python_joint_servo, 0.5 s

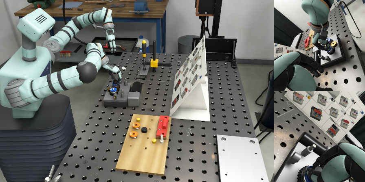R joints 118 26 -80 99 116 -127 165, 495 58 92, 1 0 -100, 92 -40 1, 10, tips 23 30 102, 18 51 105, 3 54 106. L joints 80 92 -38 111 149 -88 1, 468 249 192, 0 0 -100, -36 93 0, 35, tips 13 -16 104, 18 -63 105, 3 -63 105. Torso joints 150. Camera 640 -1135 814, -2 83 -55, 100 -1 -5
right.servo_j([2.062, 0.449, -1.398, 1.726, 2.033, -2.220, 2.871])
right.gripper.move(0.010)
right.move_thumb(0.023, 0.030, 0.102)
right.move_index(0.018, 0.051, 0.105)
right.move_middle(0.003, 0.054, 0.106)
left.servo_j([1.399, 1.612, -0.670, 1.931, 2.607, -1.533, 0.016])
left.gripper.move(0.035)
left.move_thumb(0.013, -0.016, 0.104)
left.move_index(0.018, -0.063, 0.105)
left.move_middle(0.003, -0.063, 0.105)
torso.move(0.150)

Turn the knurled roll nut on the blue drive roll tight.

right.servo_j([2.063, 0.449, -1.399, 1.726, 2.040, -2.221, 2.870])
right.gripper.move(0.035)
right.move_thumb(0.017, 0.014, 0.104)
right.move_index(0.017, 0.065, 0.105)
right.move_middle(0.003, 0.067, 0.104)
left.servo_j([1.397, 1.609, -0.671, 1.926, 2.606, -1.534, 0.013])
left.move_thumb(0.013, -0.015, 0.104)
